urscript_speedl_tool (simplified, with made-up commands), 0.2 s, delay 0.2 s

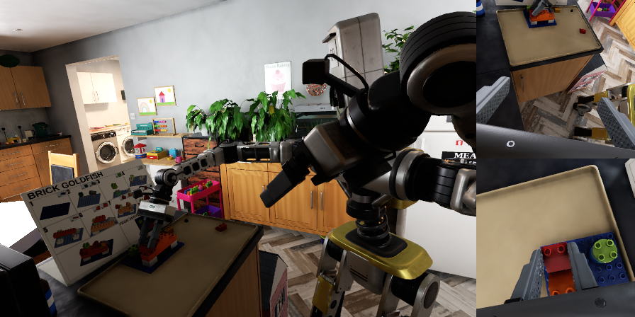R -309 421 682, -27 81 -53, -89 0 45, 30. L 81 131 338, -40 68 62, 83 -3 56, 110. Base. Camera 1413, -2 25 97, 100 7 0

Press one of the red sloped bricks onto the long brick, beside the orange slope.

right: speedl(in_tool([-0.007, 0.001, 0.009, 0.00, 0.00, 0.00]), a=5)
right: rq_move(255)
left: speedl(in_tool([0.000, 0.000, 0.000, 0.00, 0.00, 0.00]), a=5)
left: rq_move(0)
set_base([0.000, 0.000, 0.00])
